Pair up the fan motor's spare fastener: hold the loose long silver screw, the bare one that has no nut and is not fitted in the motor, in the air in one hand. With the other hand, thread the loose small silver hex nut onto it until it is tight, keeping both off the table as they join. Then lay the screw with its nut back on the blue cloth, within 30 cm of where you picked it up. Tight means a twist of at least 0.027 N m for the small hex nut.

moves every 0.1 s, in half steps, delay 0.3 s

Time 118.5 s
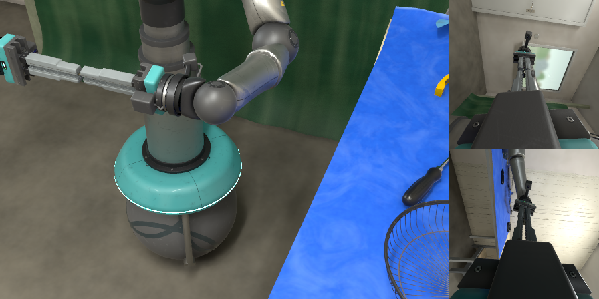C543 R439655460593500464492402480006e360637542 L440656461407500536500400500006e524669499

R502500501612500459500 L497500501387502543500
R502500501613500457500 L499500502387502543500
R503500499610500458500 L499500502390500542500
R503500499610500458500 L499500502390500542500
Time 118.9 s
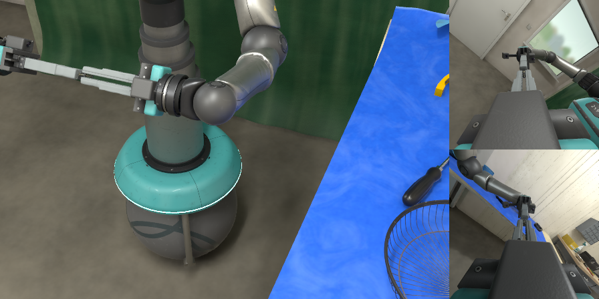C543 R439655460593500464468454417006e359630540 L440656461407500536528436572006e519671501

R502500501612500459500e504468484 L499500502387502543500
R502500501612500459500 L497500501387502543500
R500498500611500456500 L497500501389502544500
R500500500611500456500e508468480 L497500501390500542500
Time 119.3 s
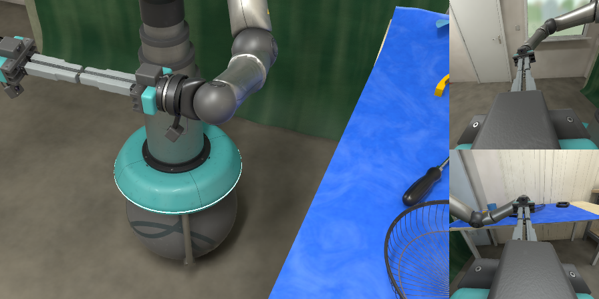C543 R439655461593500464466538414006e359624537 L440656461407500536535518592006e515673502

R503498499604500460500 L499500502396500540500e492506503
R503500499567498476500 L499500502432500526500
hold
R500500500504500497500
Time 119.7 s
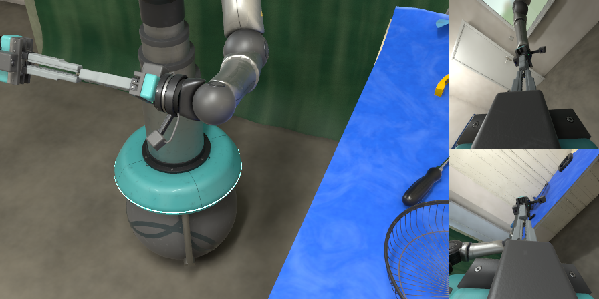C543 R439655461593500464488595470006e361617533 L440656461407500536519585548006e511674503

L499498502500502500500
hold
hold
L499500502500500500510
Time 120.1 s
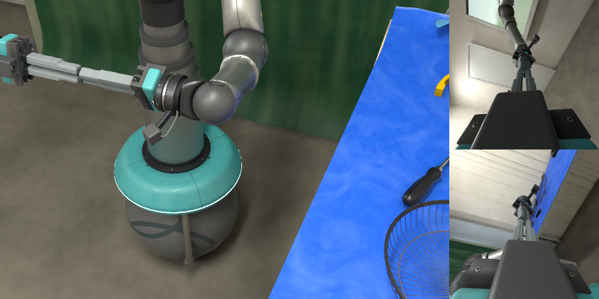C543 R439655461593500464493598481006e361616533 L440656461407500536515591538006e511674503

L499500502500500500507
hold
hold
R500500500491500504500 L501500498508500497500
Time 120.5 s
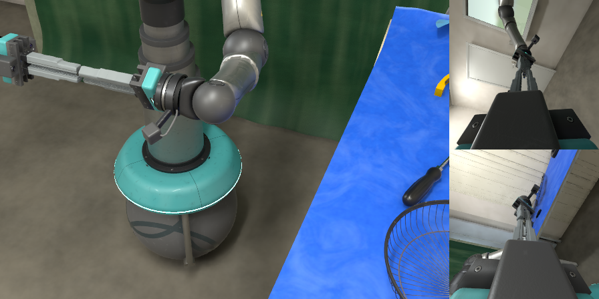C543 R439655461593500464493598481006e361616533 L440656462407501536515591538013e511674503

R500502500454500519500 L501500498545500483500
R500502500414500532500 L500500500586500468500
R500500500394500539500 L500500500607500459500
R500500500390500542500 L500500500610498458500
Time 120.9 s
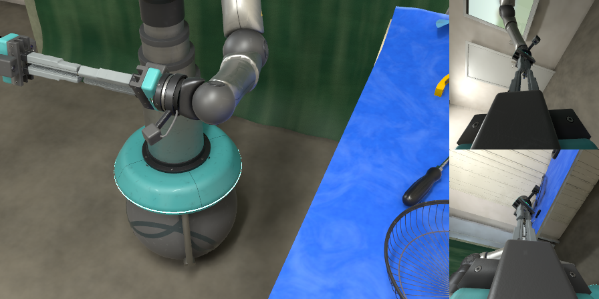C543 R439655461593500464487594468006e361617533 L440656461407500536520584550013e512674502

R501500498389500544500 L500500500610498458500
R498500499390500542500 L500500500613500457500
R498500499388500541500 L501500498613500457500
R498500499388500541500e499526511 L501500498612498459500
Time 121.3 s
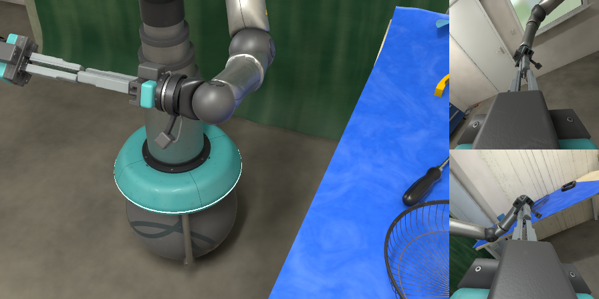C543 R439655460593500464466536413006e359624537 L440656462407500536535516592013e515673502

R501500498390500542500 L502500501612500459500
R501500498390500542500 L502500501613500457500
R500498500390500542500 L500498500611500456500
R500498500388500541500 L500500500610500458500
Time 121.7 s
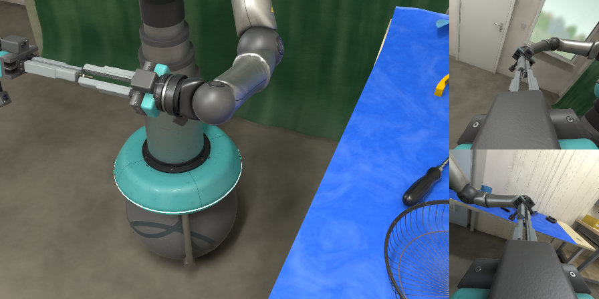C543 R439655460593500464469452418006e359630539 L440656462407500536527434570013e520671501

R500498500388500541500 L500500500612498459500
R500500500390500542500e503524511 L500500500612498459500
R500500500390500542500 L500498500610500458500
R500498500388500541500 L501498498610500458500
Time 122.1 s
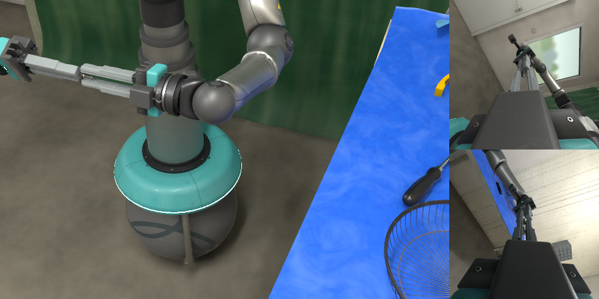C543 R439655460593500464493402482006e360637542 L440656461407500536499400498013e524669500

R502500501388500541500 L501500498613500457500
R502498501390500542500 L500500500612498459500
R502498501390500542500e510524507 L500500500612498459500
R500500500390500542500 L500500500612500459500
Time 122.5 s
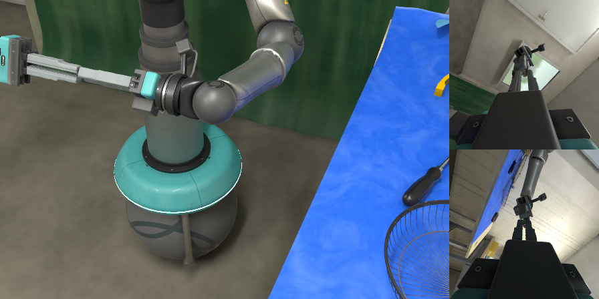C543 R439655460593500464523422559006e361643545 L440656461407500537472437428013e529666498

R500500500390500542500 L501500498612500459500
R500500500390500542500 L501500498610498458500
R502500501388500541500e514528507 L502500501611498456500
R500502500396500538500 L500498500604500462500
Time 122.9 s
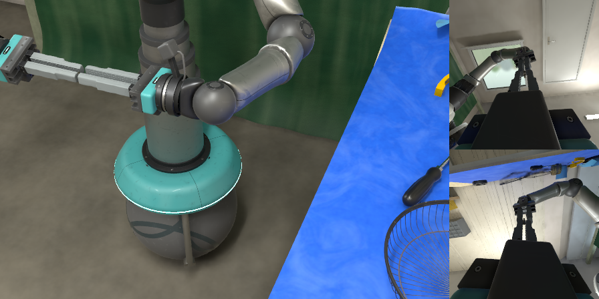C543 R439655460593500464536498593006e364649546 L440656461407500536464519409013e533661496

R500500500434500527500 L500500500567500476500
R500500500 L501500498525498491500
hold
R500500500500500500500
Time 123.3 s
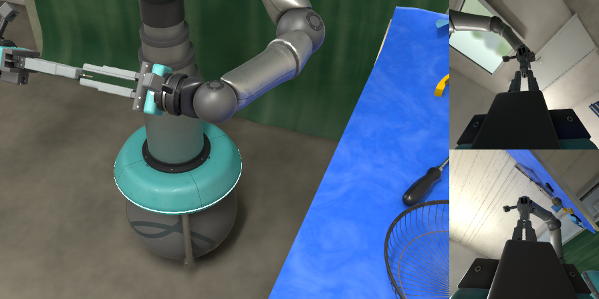C543 R439655460593500464527565571006e367654548 L440655461407500536478580444013e537657494

hold
L499500502500502500487
hold
hold
hold
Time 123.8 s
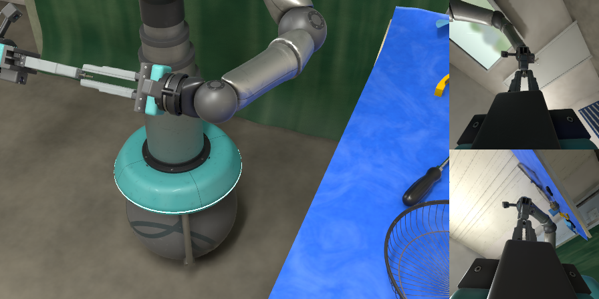C543 R439655461593500464527567569006e367654548 L440656462407500536479581446012e537657494

R498500499506500497500 L500500500491500504500
R498500499545500483500 L500500500454500519500e496504503
R498500499587500467500 L500500500414500532500
R498500499607500459500 L499500502394500539500
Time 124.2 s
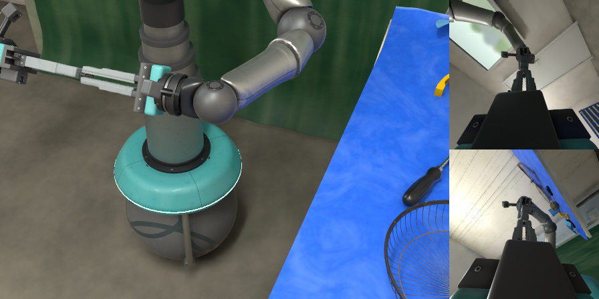C543 R439655461593500464527566570006e367654548 L440656462407500536478580444006e537657494

R498502499610500458500 L499500502388502541500
R500502500612500459500 L499500502387502543500
R500502500613502457500e484466492 L499498502387502543500
R500502500612500459500 L501498503390502542500
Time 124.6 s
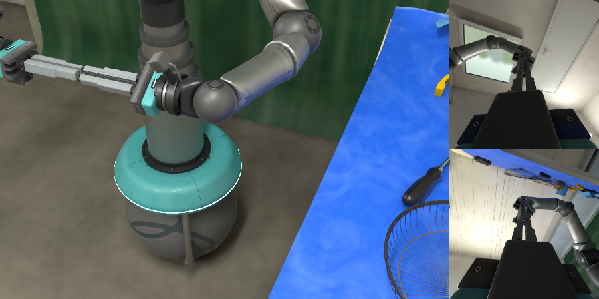C543 R439655460593500465535496593006e364649546 L440656461407500536465517408006e534661496

R501502498612500459500 L499498502387502543500
R499502497612500459500 L499500502387502543500
R500502500612500459500 L499500502389502544500
R500502500612500459500 L499500502390502542500
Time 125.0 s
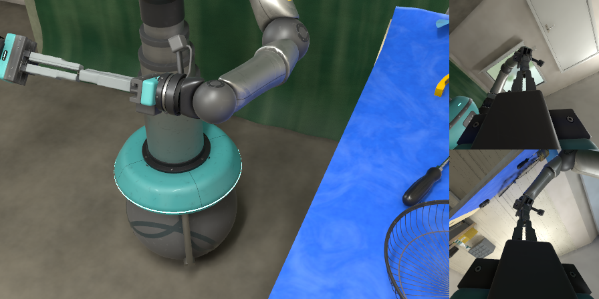C543 R439655460593500464521421557006e361642544 L440656461407500536472435429006e529666498

R501502498612500459500 L499500502387502543500
R501500498612500459500e494464486 L499500502387500543500
R500500500612500459500 L499500502389500544500
R502500501612500459500 L499500502388502541500
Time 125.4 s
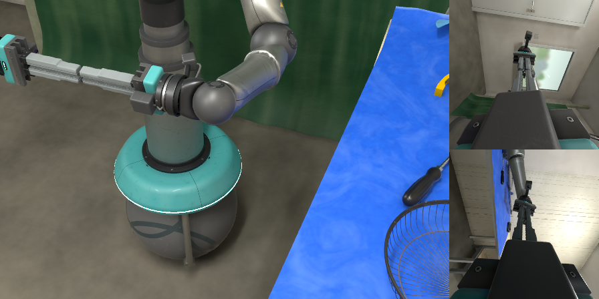C543 R439655460593500464492402480006e360637542 L440656462407500536500400501006e523669500

R500500500610500458500 L497502501388502541500
R500498500610500458500 L498502499387502543500e483504502
R502498501610500458500 L500502500389502544500
R503498499611500456500 L500500500390500542500
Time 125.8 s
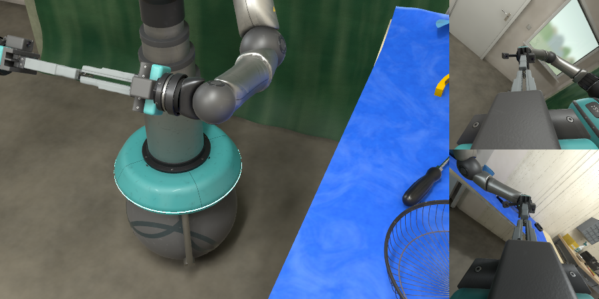C543 R439655460593500464468454417006e359630540 L440656461407500536527436572006e518672501

R502498501613500457500e504468484 L499502502388500541500
R500498500612500459500 L499502502388500541500
R500498500610500458500 L499502502387502543500
R501498498611500456500e508470480 L500502500387502543500
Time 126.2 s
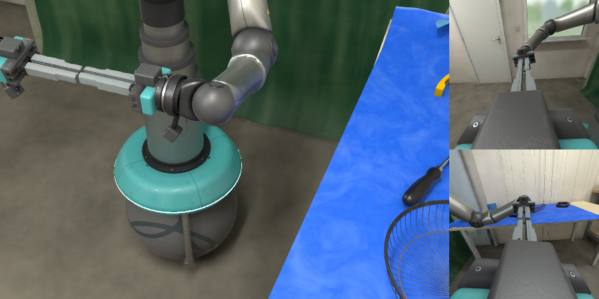C543 R439655461593500464467538414006e359624537 L440656461407500536535517592006e515673502

R501498498604500460500 L500500500396502540500e487504500
R501498498567500476500 L499500502433500524500
R500496500525500491500 L499498502475500509510
L499502502495500502507
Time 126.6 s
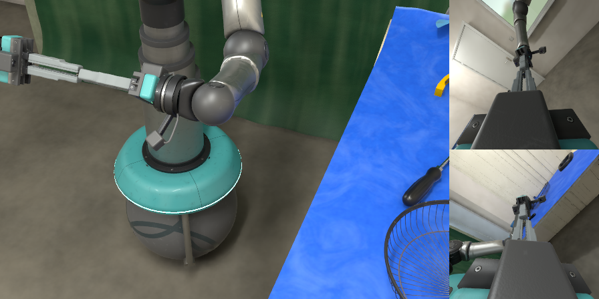C543 R439655461593500464489595470006e361617533 L440656461407500536518586548006e511675502

R501500498
R502502501497500501500
R502500501491500504500 L500500500508500497500
R500500500455500517500 L500500500547500484500
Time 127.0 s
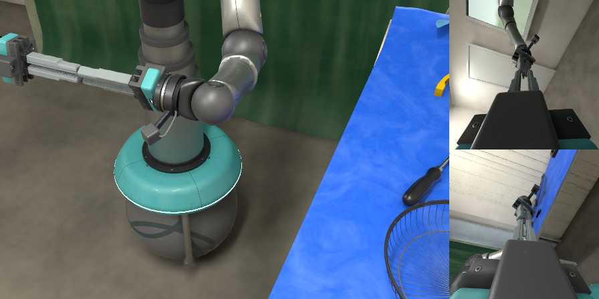C543 R439655460593500464493598482006e361616532 L440656461407500536515591538013e511674503

R500500500414500532500 L500500500587500467500
R498502499393500541500 L500500500607500459500
R500502500389500544500 L500498500610500458500
R500502500390500542500 L502500501613500457500
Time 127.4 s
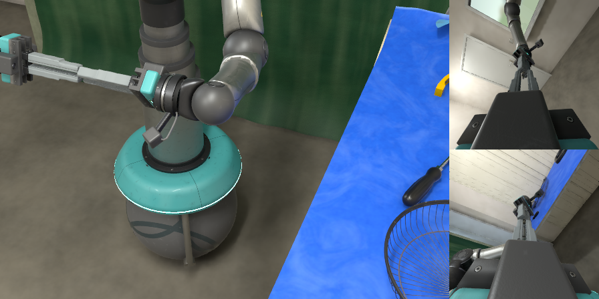C543 R439655460593500464481585451006e360619534 L440656461407500536525572564013e512674502

R500500500388498541500 L500500500613498457500
R498500499390500542500e497526514 L500500500611498456500
R498500499390500542500 L500500500612500459500
R500498500390500542500 L500500500612500459500
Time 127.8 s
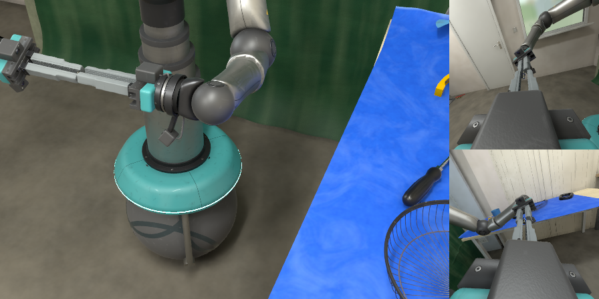C543 R439655460593500464465515408006e359626537 L440656462407500536536493593013e516673502

R501500498388500541500 L500500500610500458500
R500498500388500541500e502526510 L500498500610500458500
R500500500390500542500 L500500500610500458500
R500498500390500542500 L501500498613498457500
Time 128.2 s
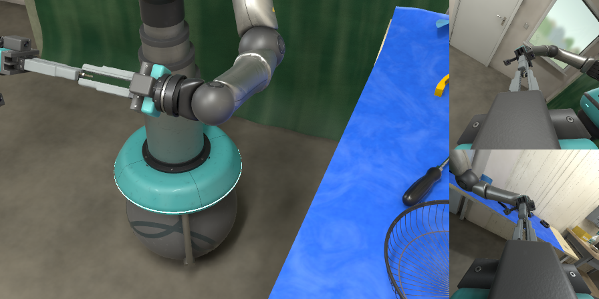C543 R439655460593500464473434430006e359632540 L440656462407500536521419555013e520671501

R500498500388500541500 L501498498613498457500
R500500500388500541500 L500498500612500459500
R500500500390500542500 L500500500612500459500
R500500500390500542500e507524508 L500500500610498458500
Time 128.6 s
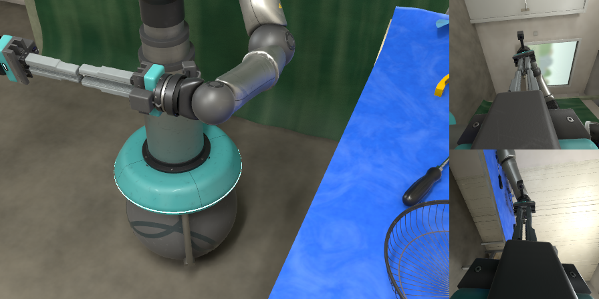C543 R439655460593500464501400503006e360638543 L440656461407500536491403478013e525668499

R502498501390500542500 L500500500610498458500
R502498501388500541500 L500500500612500459500
R502500501388500541500 L501500498613500457500
R500500500390500542500 L503500499612498459500
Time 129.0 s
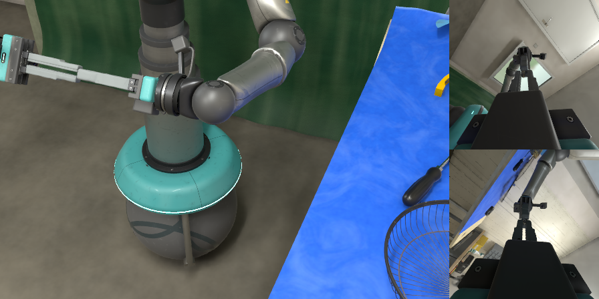C543 R439655460593500464528437573006e362644545 L440656462407500536468455417013e530665498

R500500500390500542500e512524506 L502500501612498459500
R502500501390500542500 L500500500612500459500
R500500500396500538500 L499498497604500462500
R500500500432500526500 L500500500566498473500
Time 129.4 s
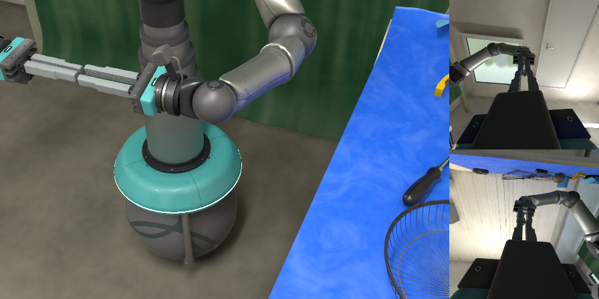C543 R439655461593500464535520591006e365650547 L440656462407500536467540415013e535661496

L502500501525500491500
hold
hold
L500500500498500499487
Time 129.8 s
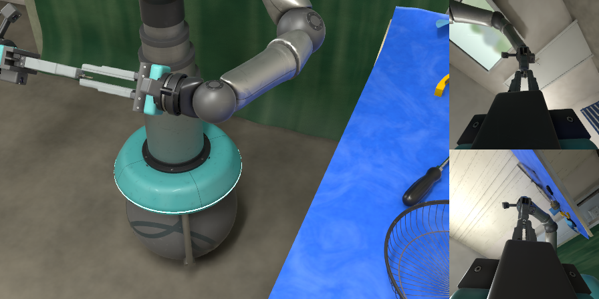C543 R439655460593500464527567569006e367654548 L440655462407500536479581446013e537657494

hold
hold
hold
R498502499508500497500 L499498502494500503500
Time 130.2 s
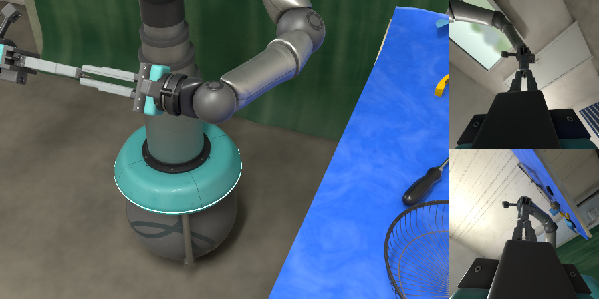C543 R439655461593500464527567569006e367654548 L440656461407500536479581446007e537657494

R498502499545500483500 L499498502454500519500
R500502500586500468500 L499500502413502533500e489516508
R501502498608500462500 L499498502393502541500
R499502497612500459500e481464493 L499498502390502542500
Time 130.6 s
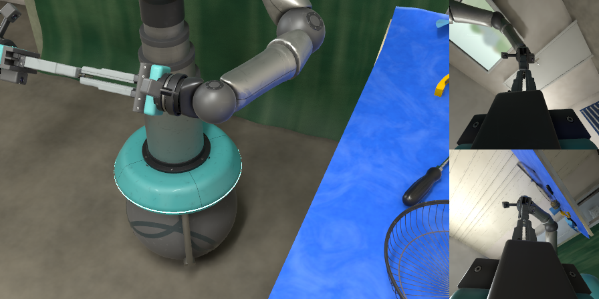C543 R439655461593499464530556577006e367654547 L440656462407500536475572435006e536658495

R499502497613500457500 L499500502389502544500
R499502497613502460500 L497500501387502543500
R501502498613500460500 L497500501389502544500
R500502500612500459500 L499498502389502544500
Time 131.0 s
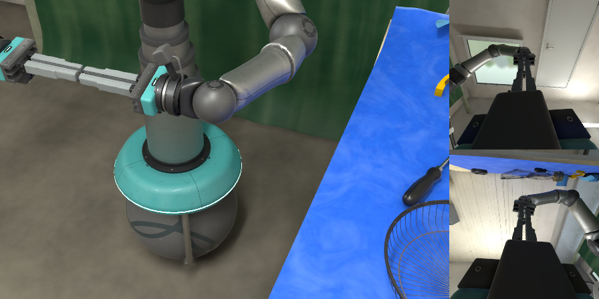C543 R439655460593499465534474590006e363647546 L440656462407500536464495407006e532663496

R500502500613500457500 L499500502389500544500
R500502500612500459500e490466488 L497498501387500543500
R500500500610500458500 L497498501388500541500
R503500499610500458500 L498500499390502542500
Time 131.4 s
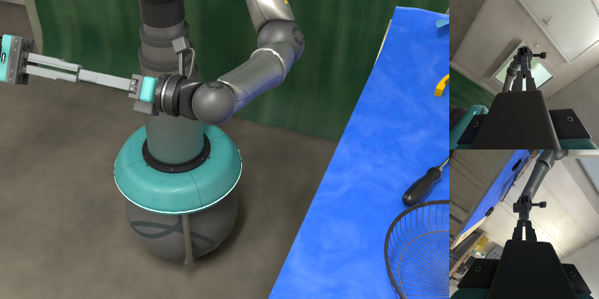C543 R439655460593500464515409539006e361641544 L440656462407500536478420443006e527667499

R503502499612500459500 L499500502389502544500
R502500501612500459500 L499500502387500543500
R502500501612500459500e498464483 L499500502387500543500
R502500501612500459500 L499500502388502541500
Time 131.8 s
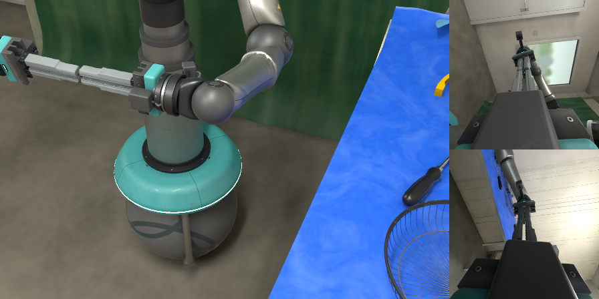C543 R439655460593500464485409461006e360635542 L440656461407500536508402520006e522670500

R501500498611500456500 L497502501388502541500
R502500501611500456500 L499502502387502543500e487506504
R502498501612500459500 L499500502389502544500
R503498499612500459500 L499500502390500542500
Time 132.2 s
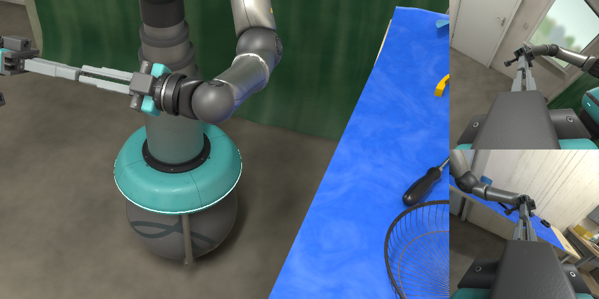C543 R439655460593500464465474410006e359628539 L440656461407500536532454583006e517672501

R501498498611500456500 L499502502387500543500
R500500500610500458500e508468480 L498502504388502541500
R501498498610500458500 L499502502388502541500
R501498498604500462500 L499500502396502540500
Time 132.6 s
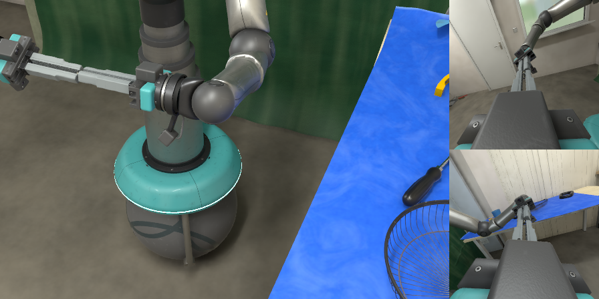C543 R439655461593500464471558424006e360623536 L440656462407500536533539586006e514674502

R501500498565500475500 L499502502434502527500
R501498498525500491500 L499500502
hold
R501498498 L499500502500500500500
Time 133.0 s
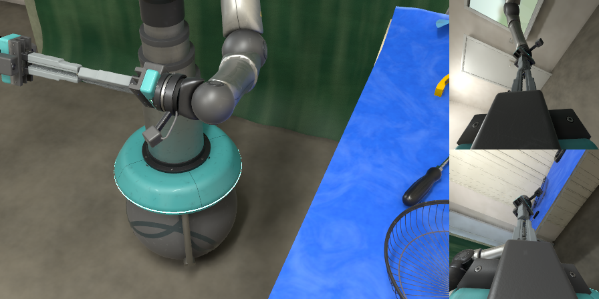C543 R439655461593500464492597479006e361617533 L440656461407500536515590540006e510674503

hold
L499500502500502500510
L498500504500502500507
hold
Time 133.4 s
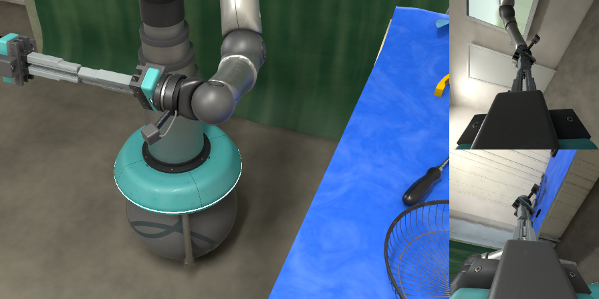C543 R439655461593500464492598481006e361617533 L440656461406500535514591538006e510674503

L500500500
R500500500492500503500 L501500498508500497500
R500500500455500517500 L501500498546500481500
R500502500414500532500 L500500500587500467500
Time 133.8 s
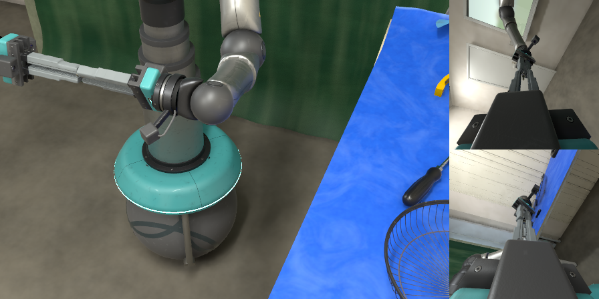C543 R439655460593500464492598481006e361617533 L439656462407500536515591538013e510674503

R500500500394500539500e494524512 L502500501607498459500
R500500500390500542500 L500500500610498458500
R500500500389500544500 L500498500610500458500
R498500499390500542500 L500498500610500458500
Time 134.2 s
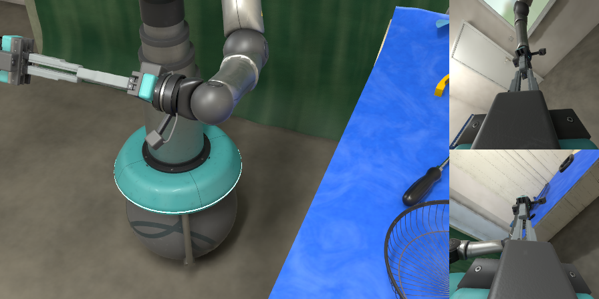C543 R439655460593500464475572435006e360621535 L439656462407500536530555578013e513674503

R498500499388500541500 L500500500613500457500
R499500497388500541500 L500502500613500457500
R500500500390500542500e501526512 L500500500613500457500
R500500500389500544500 L501500498611498456500
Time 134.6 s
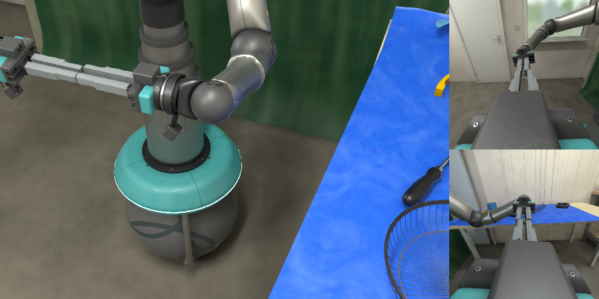C543 R439655460593500464464493407006e359627538 L439656462407500536535472590013e516673502

R500500500388500541500 L501500498610498458500
R500500500388500541500 L500500500612498459500
R500498500390500542500e503526511 L500500500612500459500
R500498500390500542500 L502500501612500459500
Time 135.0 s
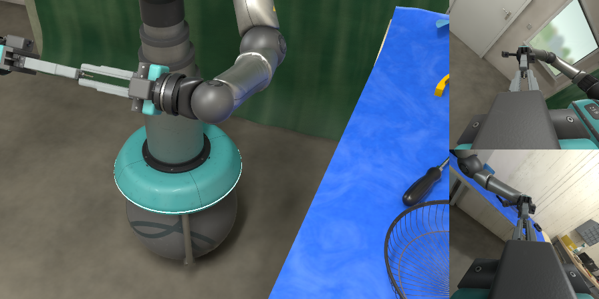C543 R439655460593500464479419445006e359633541 L439656462407500536514409538013e521671501

R500500500388500541500 L500500500612500459500
R500500500388500541500 L500500500610500458500
R500498500390500542500e507524508 L501498498611500456500
R502498501390500542500 L501498498613498457500
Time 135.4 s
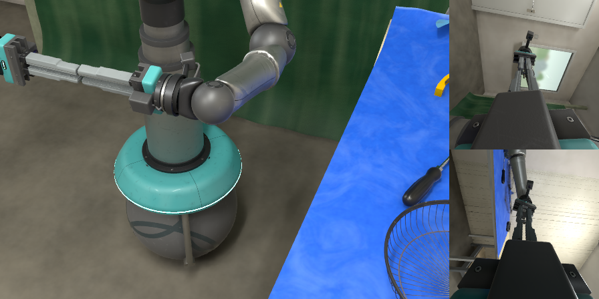C543 R439655460593500464509403523006e361640543 L439656462407500536484410459013e525668499

R502498501390500542500 L501500498612498459500
R502500501390500542500 L500500500610498458500
R500500500390500542500 L500500500610500458500
R500500500388500541500e512526506 L500500500612500459500e525474486
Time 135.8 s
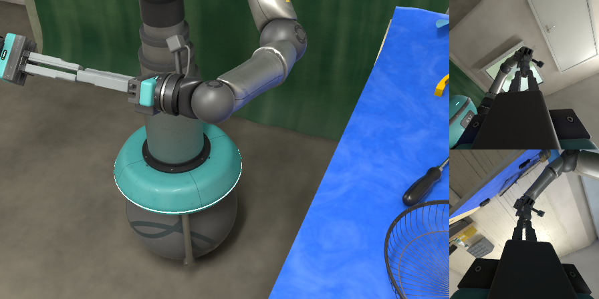C543 R439655460593500464533456584006e362646546 L440656462407500536465476409013e530664497

R500500500388500541500 L501500498612498459500
R500500500396500540500 L501500498604498460500
R502500501435500525500 L500500500567498476500
R500500500477500510500 L500500500525500491500
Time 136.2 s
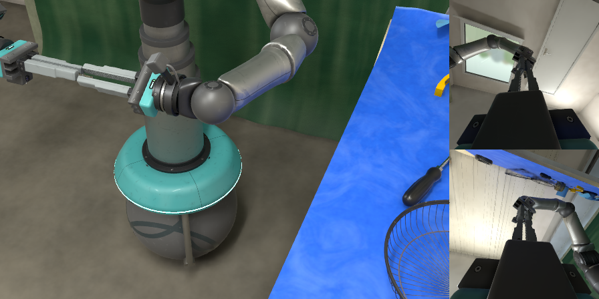C543 R439655460593500464533541585006e365652547 L439656462407500536471559425013e535659495

hold
R500500500500500500500
hold
hold
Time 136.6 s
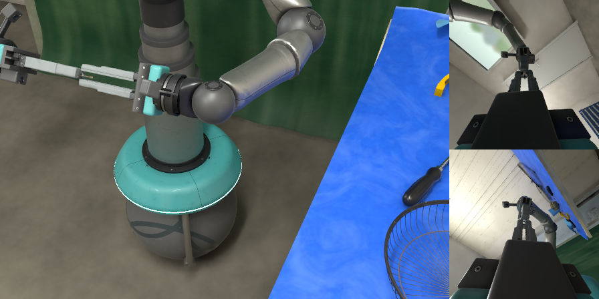C543 R439655460593500464527567569006e367654548 L439656462407500536479581446013e537657494

L500500500500500500487
hold
hold
L500498500
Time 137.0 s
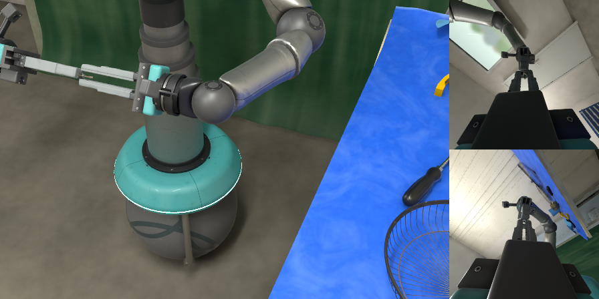C543 R439655460593500464527567569006e367654548 L439656462407500536479581446012e537657494

R498502499508500497500 L500498500492500503500
R498502499545500483500 L500498500454500519500
R500502500586500468500 L499498502413500533500
R498502499609500460500 L499500502393502541500
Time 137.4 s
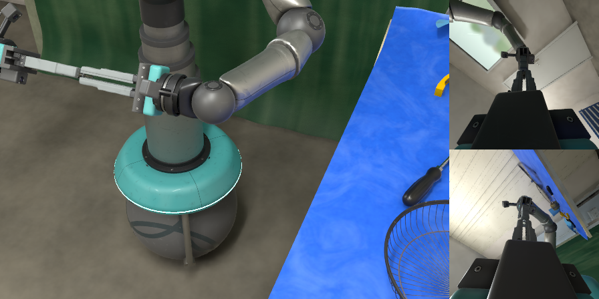C543 R439655461593500464527565570006e367654548 L439656462407501536479580444006e537657494

R500502500612500459500e481466493 L499500502390502542500
R499502497612500459500 L498500499390502542500
R500500500612500459500 L499498502390502542500
R500502500613500457500 L499500502387502543500
